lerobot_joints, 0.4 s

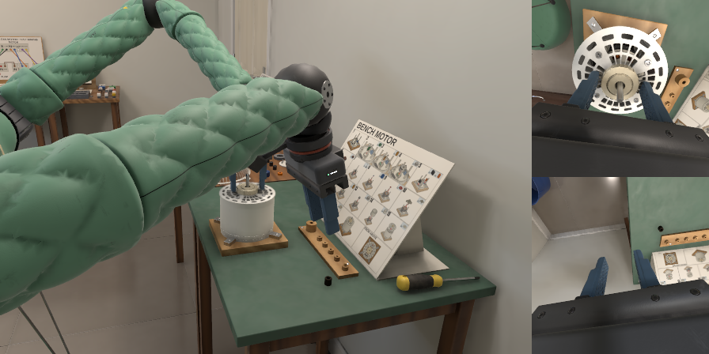R joints 120 64 -106 111 -83 82 36, 745 -373 240, 26 5 -96, -18 98 1, 40. L joints 129 24 -127 110 120 -63 158, 694 24 145, 0 0 -100, 100 1 0, 62. Torso joints 516. Camera 511 -947 540, 21 91 -35, 98 -22 3
{"right_j1.pos": 119.9, "right_j2.pos": 63.8, "right_j3.pos": -106.4, "right_j4.pos": 111.0, "right_j5.pos": -83.3, "right_j6.pos": 82.5, "right_j7.pos": 36.0, "right_grip.pos": 36, "left_j1.pos": 128.8, "left_j2.pos": 23.8, "left_j3.pos": -126.9, "left_j4.pos": 110.0, "left_j5.pos": 119.6, "left_j6.pos": -63.4, "left_j7.pos": 157.9, "left_grip.pos": 57, "t1.pos": 515.7}

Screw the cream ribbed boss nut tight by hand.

{"right_j1.pos": 119.9, "right_j2.pos": 63.9, "right_j3.pos": -106.4, "right_j4.pos": 111.0, "right_j5.pos": -83.3, "right_j6.pos": 82.5, "right_j7.pos": 35.9, "right_grip.pos": 36, "left_j1.pos": 128.8, "left_j2.pos": 23.9, "left_j3.pos": -126.8, "left_j4.pos": 110.1, "left_j5.pos": 119.6, "left_j6.pos": -63.4, "left_j7.pos": 157.9, "left_grip.pos": 19, "t1.pos": 515.7}
